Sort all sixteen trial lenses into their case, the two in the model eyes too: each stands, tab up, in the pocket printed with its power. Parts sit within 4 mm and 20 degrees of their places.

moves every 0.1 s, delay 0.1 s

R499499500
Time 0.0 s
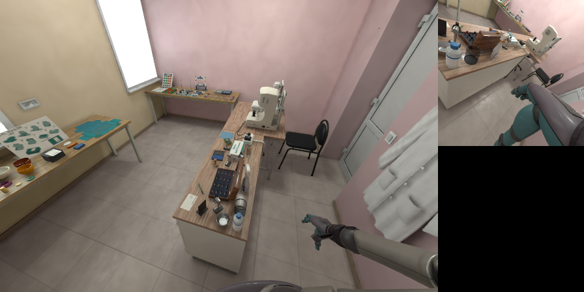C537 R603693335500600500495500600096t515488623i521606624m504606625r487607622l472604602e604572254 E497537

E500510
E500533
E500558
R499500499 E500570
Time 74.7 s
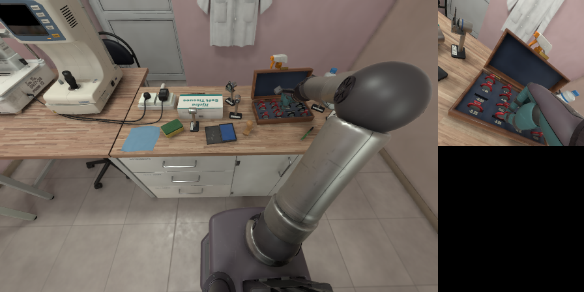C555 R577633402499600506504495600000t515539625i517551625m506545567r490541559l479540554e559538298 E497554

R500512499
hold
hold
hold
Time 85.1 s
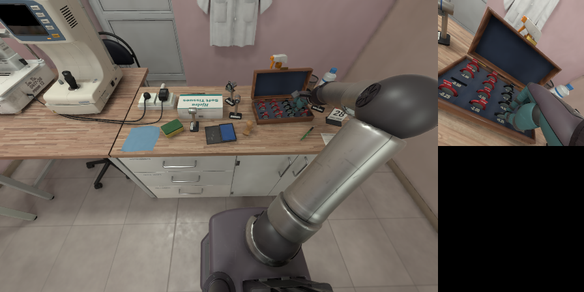C555 R595633402499600509503491600000t515540624i516553626m506544570r490540562l479539556e571541298 E497554

R512458519
R520461534m500500498r500501498l500501499
R527474546
R530489551
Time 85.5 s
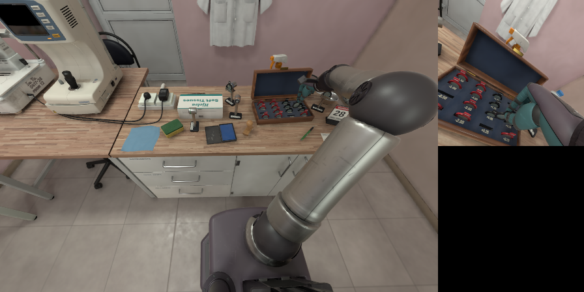C554 R598623411499600509501491600000t515540625i516553626m506544567r490541560l479540554e569543301 E497554

R528504547500500499500
R523514540
R516520528
R510522517
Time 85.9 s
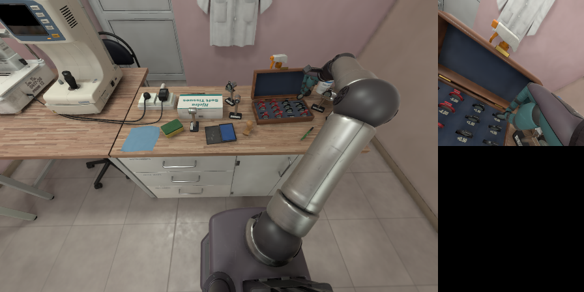C555 R608622424499600508503492600000t515540625i516553626m506544566r490541559l479541554e574552312 E497554

R505519507
R502514502
hold
hold
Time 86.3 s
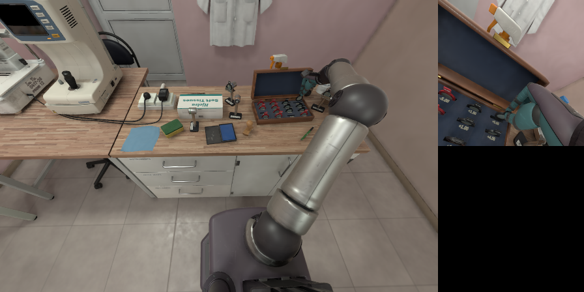C555 R610628427500600508503492600000t515540625i516553626m506544566r490541559l479541554e576558317 E497554

hold
hold
R499499499502501499500
R499500498504502498500
R499501498
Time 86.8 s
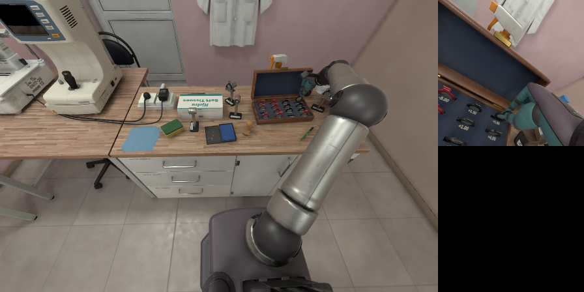C555 R610629427500600509503491600000t515540625i516553626m506544566r490541559l479541554e576558317 E497554

R499502498
R499504499
R499506499
R500509499
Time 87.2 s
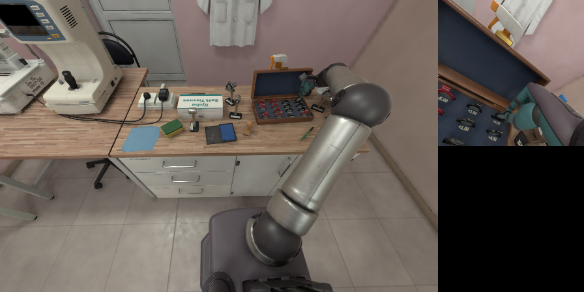C555 R610629427501599512504488599000t515540625i516553626m506544566r490541559l479541554e576556316 E497554

R500512499
R500513499
R499512499
hold
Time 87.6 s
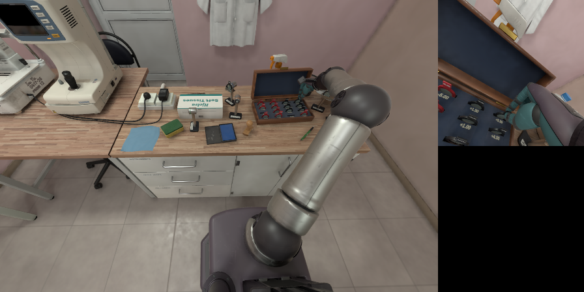C555 R610633427501599512504488599000t515540625i516553626m506544566r490541559l479541554e577557316 E497554

R499503499
hold
hold
Rt501503499i501496499
Rt500499500i500499500
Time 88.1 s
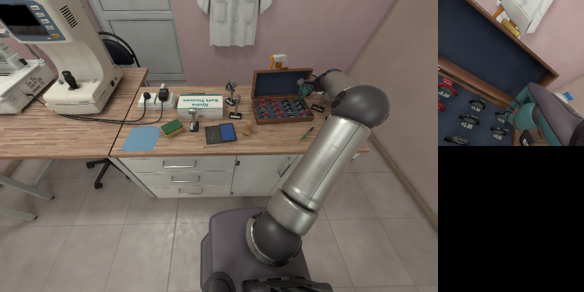C555 R610635427501599512504488599000t515540625i516553626m506544566r490541559l479541554e578558317 E497554

Rt500498500i500502500
Rt500496500i499505500
Rt500495500i499509500m500500502r500500502l500500501
Rt501495499i499510499m500500505l500498503
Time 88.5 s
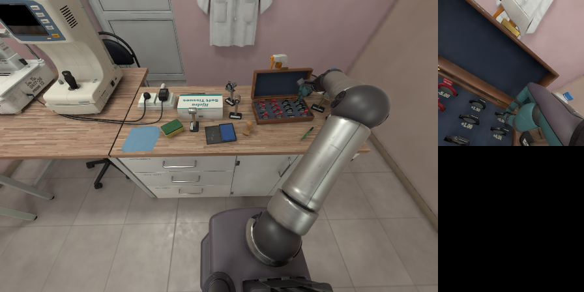C555 R610635427501599512504488599000t514536625i516553626m506544566r490541559l479541554e578558317 E497554

Rt500499500i499505499m500500506
Ri500501500m500500502r500500502l501498503
R500496499i500499500m500500502r500500502l501500502
R500490499t500501500m500500502r500500502
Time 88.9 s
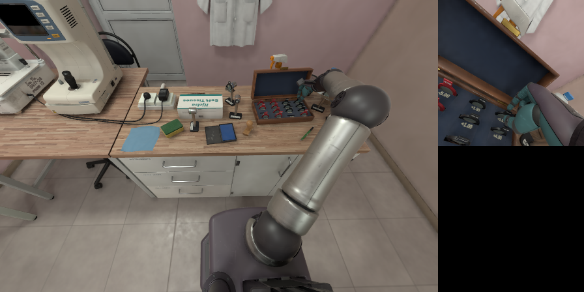C555 R610635427501599512504488599003t515534625i516560626m506544572r490541562l479538557e578558317 E497554

R494484496i500499500r500500502l500500501
R483478490499500501500r500500502l500500501
R471480484l500500501
R464486479498499501500m500500501
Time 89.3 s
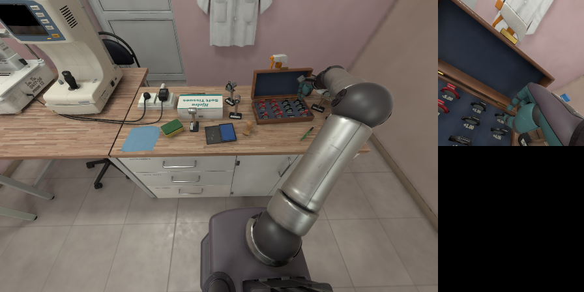C555 R608631426501599512504488599002t515535625i516559626m506544574r490541564l479539559e576556315 E497554

R463495478498499501500r500499501
R467503481498498501500
R476508486
R486510492499499501500
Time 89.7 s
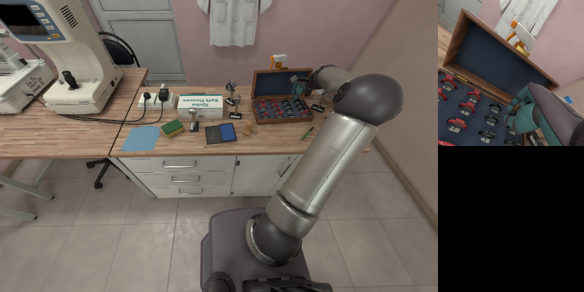C555 R596631421500600510502490600002t515535625i516559626m507544574r490540566l479539559e570550311 E497554

R494508496
hold
hold
R500500499
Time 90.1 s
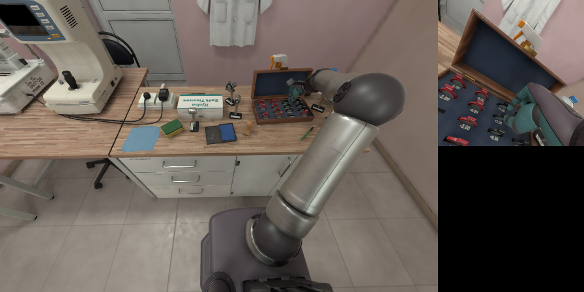C555 R594631418499600509503491600002t515535625i516559626m507544574r490540566l479539559e570547309 E497554

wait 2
R500506499t501506500i501494500
R500512499500500501500
R500513499t500506500i500493500
Rt500502499
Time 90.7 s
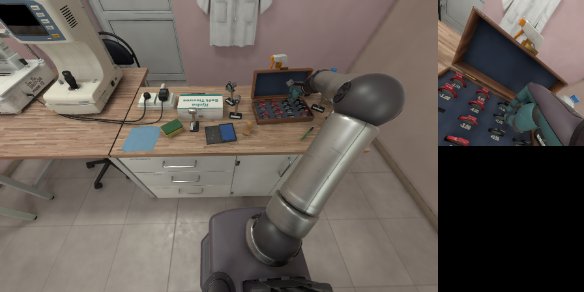C555 R594633418499600509503491600000t515539625i516555626m507544574r490540566l479539559e570548309 E497554

R500502499t500506498i501493498m500500498r500500499l500501499
R500499499i501493497m500500497r500500497l501500498
R500494499t501509497m500500497l501500497
R500487499t501509498m500500497r500500497l501500497
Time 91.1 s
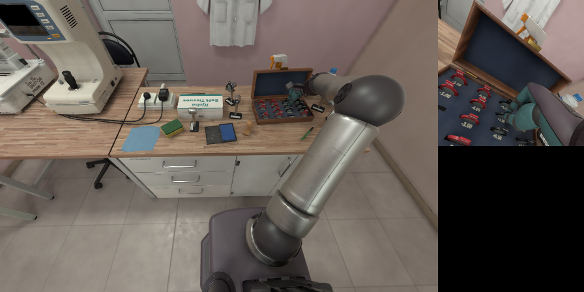C555 R594635418498600509503491600000t515539625i517551625m507544573r490540565l479539558e571548310 E497554

R500474498m500500497r500500497
R500463494m500500497l500501498
R501460482500500499500
R502465468m500500497r500501498l500501499
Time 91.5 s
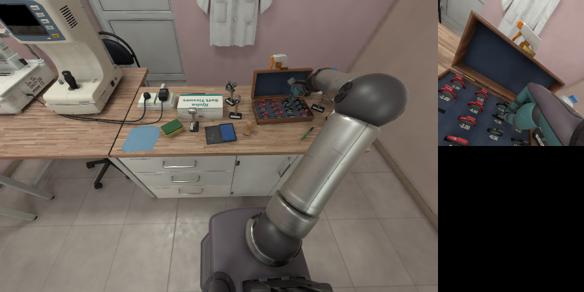C555 R594629417498600509503491600000t515538625i517551625m507544569r490540561l479539555e569546308 E497554

R503483460500500498500e488478469
R502500460
R501515469
R501521480
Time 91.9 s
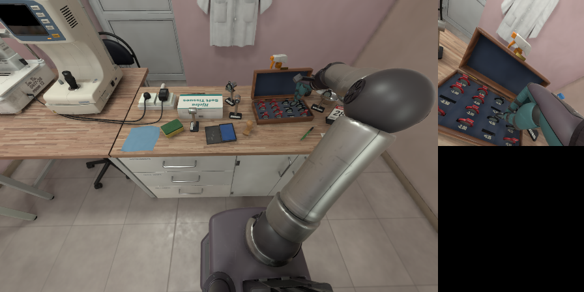C554 R594621407500600509503491600000t515538625i517551625m507544566r490541559l479540554e566539299 E497554

R501519489
R500514495
R500508498
hold
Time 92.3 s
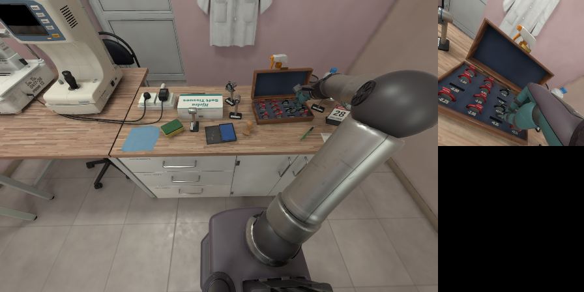C555 R595627402500600509503491600000t515538625i517551625m507544566r490541559l479540554e567539297 E497554

Rt502510497i500497499r500501499l500500499
hold
R500499499
hold
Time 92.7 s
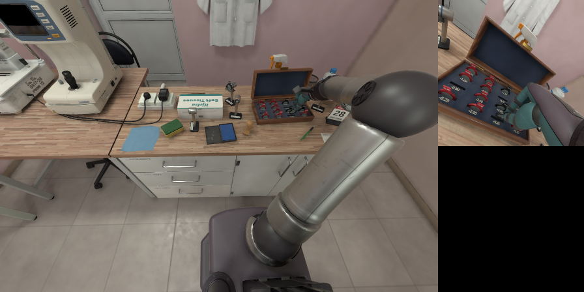C555 R595629402500600509503491600000t515539625i517551625m507544566r490542559l478540553e568539297 E497554

R500499500497502501500
R501499501493504502500
R501500502491505503500
R500502502493504502500
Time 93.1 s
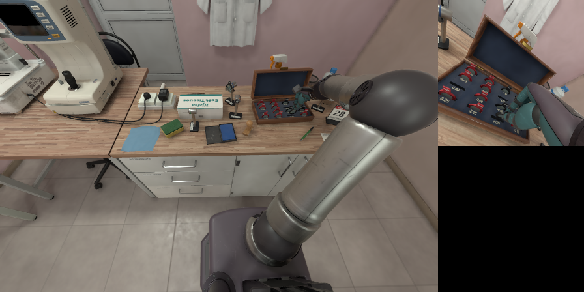C554 R595629402499600506504494600000t515539625i517551626m507544566r490542558l478540553e567539298 E497554

R500503500
R500505500
R500507499
R500511499
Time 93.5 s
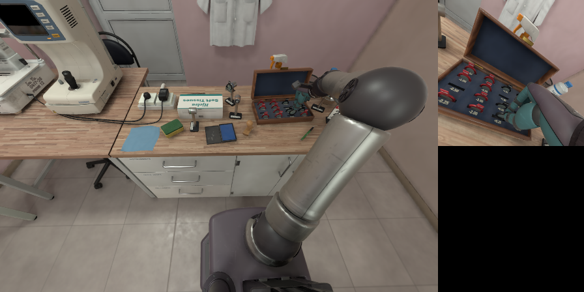C555 R594632404497600500506500600000t515539625i517551626m507544566r490542558l478540553e565542302 E497554

R499513499
R500513499
R500510499
hold
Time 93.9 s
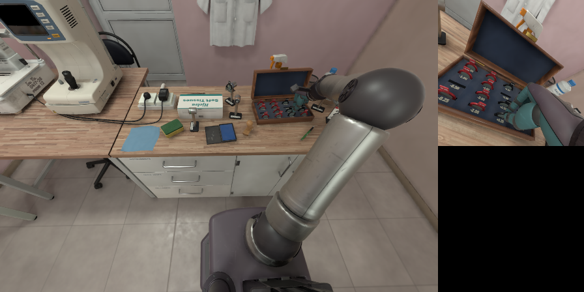C555 R595633402497600500508500600000t515539625i517552626m507544566r490542558l478540553e566541302 E497554

hold
hold
Rt502507498i501497499
Rt500502500i500499500
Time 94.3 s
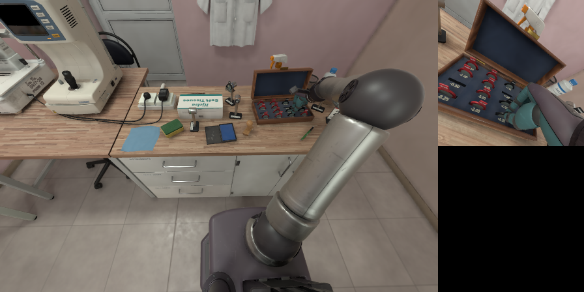C555 R595635402498600500508500600000t515539625i517552626m507544566r490542558l478540553e567542303 E497554

Rt500499500i500501500
Rt500497500i499503501
Rt500495500i499505501
Rt501494499i499510500m500500504r500499503l500499502
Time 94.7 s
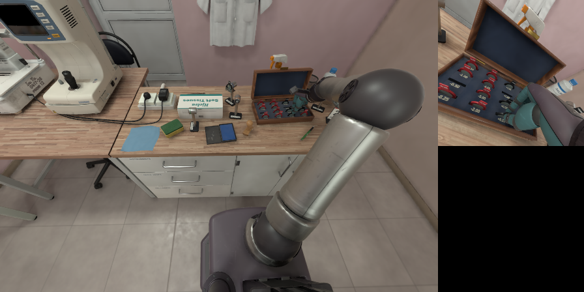C555 R595635402498600500508500600000t515536625i516552626m507544566r490542558l478540553e567542303 E497554

Rt500497499i499508499m500500506r500498503l500499504
Rt500501499i499504499m500500506r500498504
Ri500501500m500500502r500499503l500500503
Rm500500502
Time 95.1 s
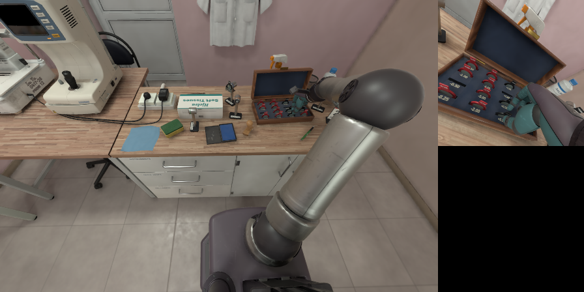C555 R595635402497600500508500600003t515533624i516560625m507544572r490540562l478539557e567542303 E497554

R500498499r500500502l501500502
R500495499
R501489500r500500502
R506483506501500500500l500500501
R512479513502499499500m500500501
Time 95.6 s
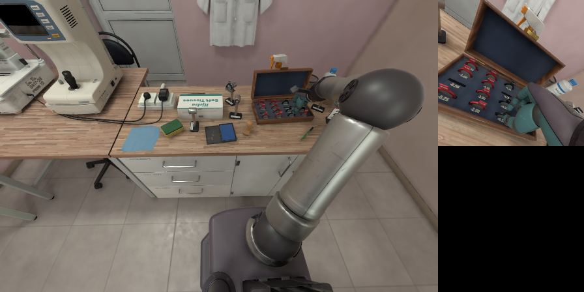C555 R595635402497600500508500600002t515535624i516559626m507544574r491540565l479539559e566541302 E497554

R522482523504498499500
R529487530505497499500
R531495532505497499500
R529500530505497499500
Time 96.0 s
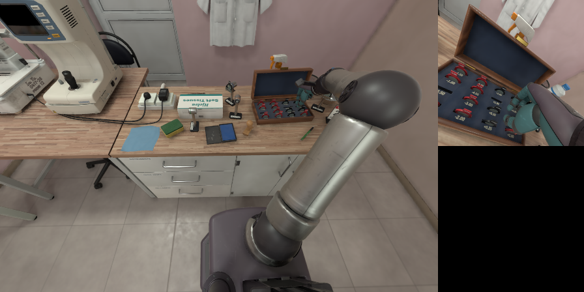C555 R600631410498600503505497600002t515534624i516559626m507544574r491540566l479539560e569546306 E497554

R523504524504498499500
R517507518
R510508511502499500500
R505508505
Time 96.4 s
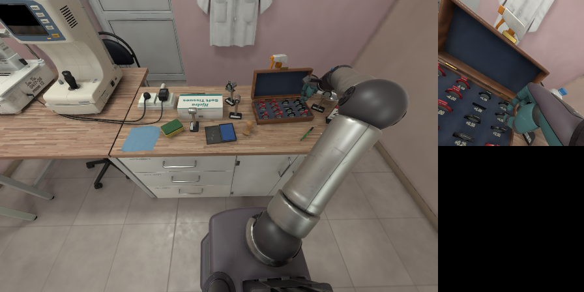C555 R609629417499600507503493600002t515534624i516559626m507544574r491540566l479539560e575551311 E497554

hold
hold
hold
hold
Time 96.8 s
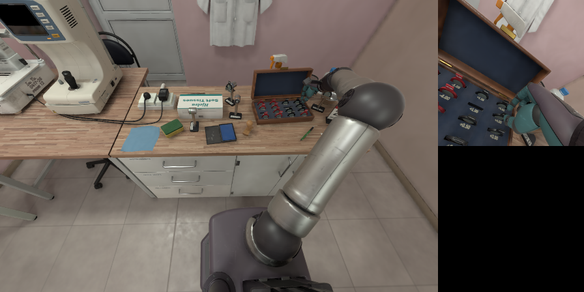C555 R611631419499600508503492600002t515534624i516559626m507544574r491540566l479539560e577553312 E497554

R499506500t500505500i500494500
R500512500
R500513499500500501500t500505500i501493499
R500508499t500505500i501495499
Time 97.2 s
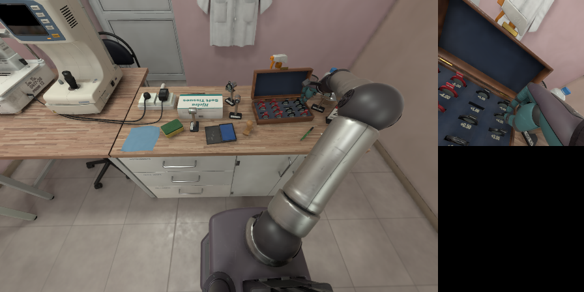C555 R611634419499600508503492600000t515538624i516555626m507544574r491540566l479539560e577554312 E497554

Rt500501499i500497499
R500500499t501505498i501494498m500500498r500501499l500500499
R500495499t501505498i501493498m500500497r500500497l500500497
R500489499t501506498m500500497
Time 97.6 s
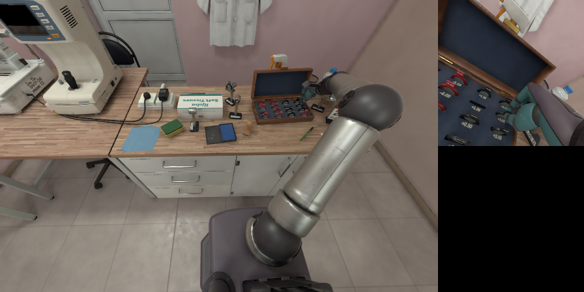C555 R611635419498600508503492600000t515539624i516552626m507544573r491540565l479539559e578555313 E497554

R497479499t501506498m500500497r500500497
R492471498m500500497r500500497l501501498
R479471497500500499500m500500497l501501498
R466476496
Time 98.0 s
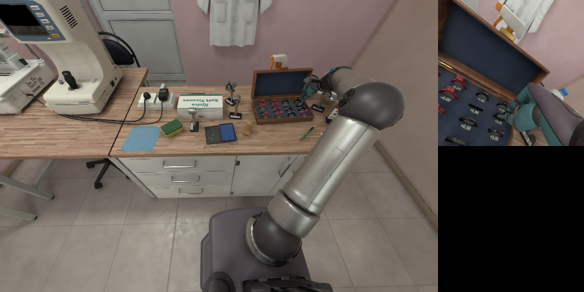C555 R610629419498600508503492600000t515539624i516552626m507544569r491540561l479540556e577553312 E497554

R459486496500500498500m500500497r499501499l500501498
R461495496
R469504496
R478510497r500501499
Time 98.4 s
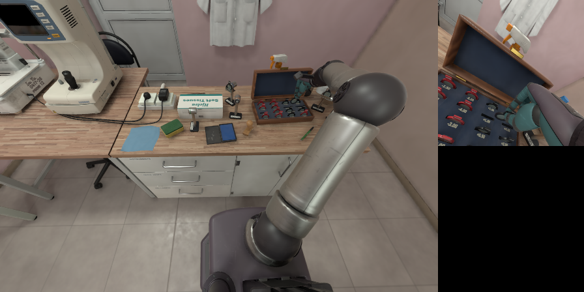C555 R596627420500600508501492600000t515539624i516552626m507544566r490541560l479541554e569549310 E497554

R488511498
R494509499
R498505500
hold
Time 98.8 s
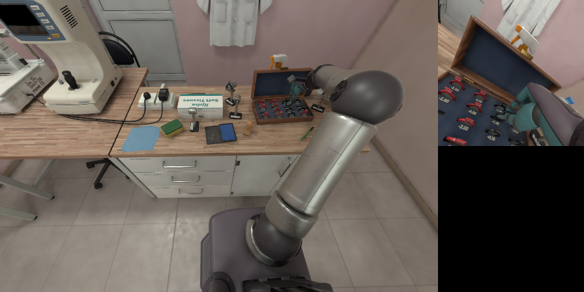C555 R594628417500600508503492600000t515539624i516552626m507544566r490541559l479541554e567546309 E497554

hold
hold
R500499498503500499500
R500499497505500499500
R500501497
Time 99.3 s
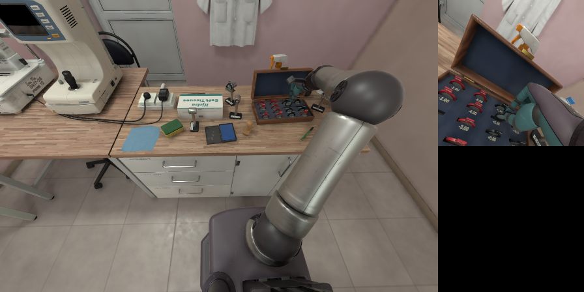C555 R594628418500600509503491600000t515539624i516552626m507544566r490541559l479541554e568546309 E497554

R500502498503500500500
R500505499
R500506499
R500509499
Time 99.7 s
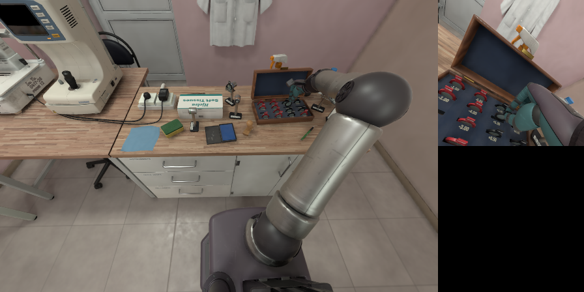C555 R594630417500599513503487599000t515539624i516552626m507544566r490541559l479541554e569545307 E497554

R500512499
R499513499
R500511499
R500507499
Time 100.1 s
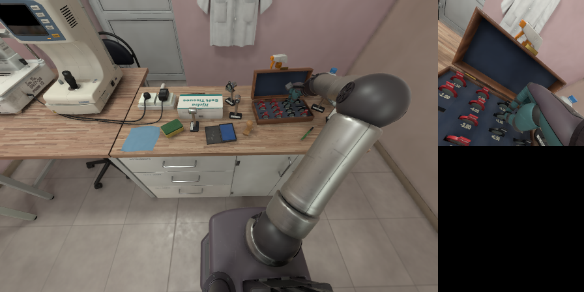C555 R593633417500599513503487599000t515539624i516552626m507544566r490541559l479541554e570547308 E497554

hold
hold
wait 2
Rt501503499i500497499
Rt499500500i500499500
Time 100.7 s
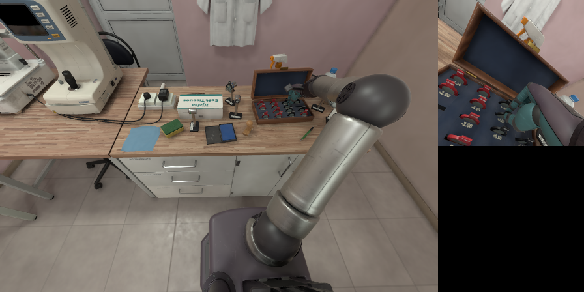C555 R594635417500599513503487599000t515539624i516552626m507544566r490541559l479541554e571547308 E497554

Rt500498500i500502500
Rt500496500i499504500
Rt500496500i499505500
Ri499506500m500500501r500500501l500500501
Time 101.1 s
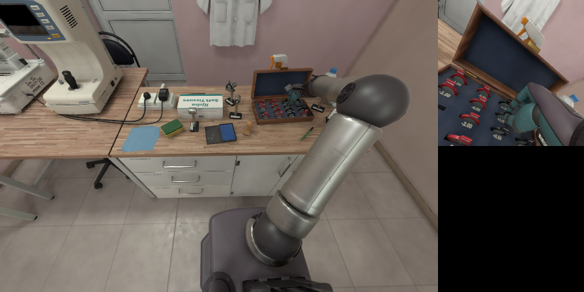C555 R594635417500599513503487599000t514537624i516554626m507544566r490541559l479541554e571547308 E497554

Rt501500500m500499503r500499503
Rt501501500i500502500m500498504r500499504l500499502
R500497499m500498504r500499504l501498503
R500492499m500499503r500501503l501498503
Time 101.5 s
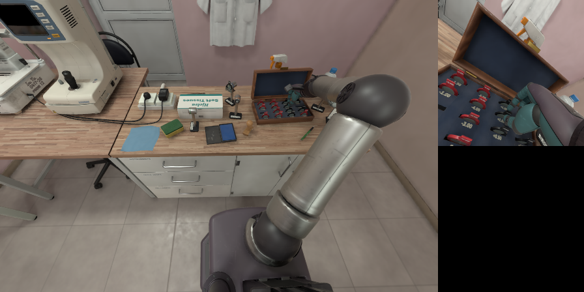C555 R594635417500599513503487599001t515535624i516559626m507543569r490540562l478541555e571547308 E497554

R503486496r500500502l501499503
R510480491499500500500m500501502r500500502l500500502
R521480483
R531484476498500501500l500500501
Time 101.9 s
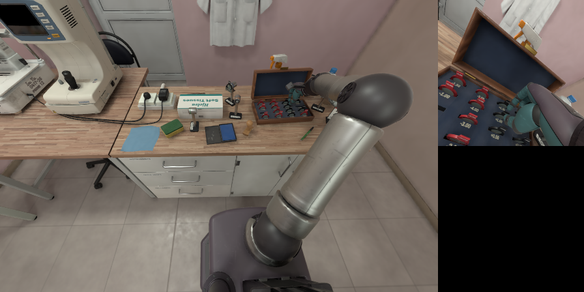C555 R594632416500599513503487599000t515535624i516559626m507542572r490540565l479539559e570546307 E497554

R536492472498500501500m499501501
R536497472497500501500m499501501
R531502475
R524506480
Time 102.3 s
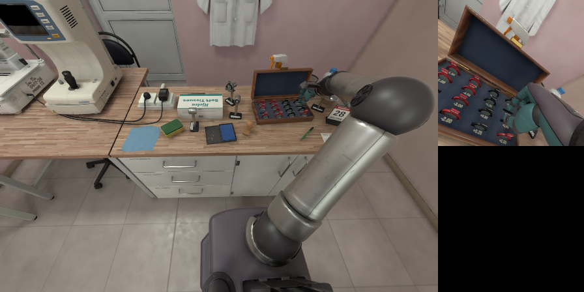C555 R603628410500599511503489599001t515535624i516559626m506543573r490540566l479539559e574545302 E497554

R517508486499500500500
R509509492
R504507496
hold
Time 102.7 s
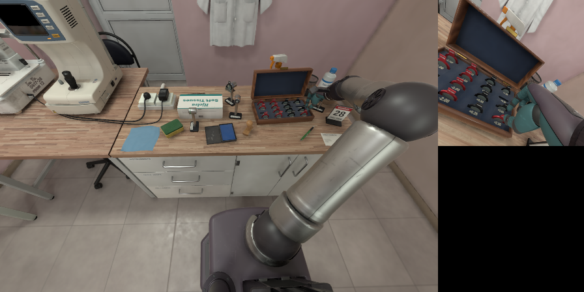C555 R612630403500600509503491600001t515535624i516559626m506544574r490540566l479539559e577545299 E497554

hold
hold
R499499499
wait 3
R499506499t500505500i501494500
R499512499
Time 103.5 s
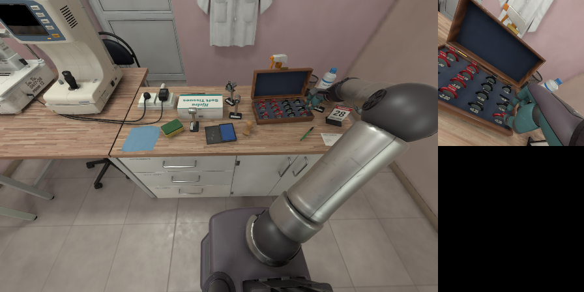C555 R612632403500600509503491600001t515535624i516559626m506544574r490540566l479539559e578546300 E497554

R499513499t500505500i501493500
Rt500505500i500495499
Rt500503499
Rt501505498i501493498m501500497r500500497l500500498
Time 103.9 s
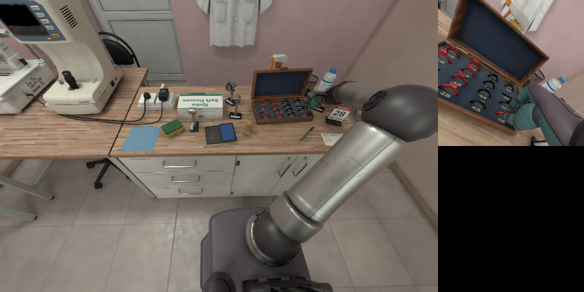C555 R612635403499600509503491600000t515539625i517554626m506544574r490540566l479539559e579547300 E497554

R500495499
R499488499t501507498i502492498m500500497r500500497l501500497
R497475500i501493498m500500497r500500497
R491465500m500500497r500500497l501501498
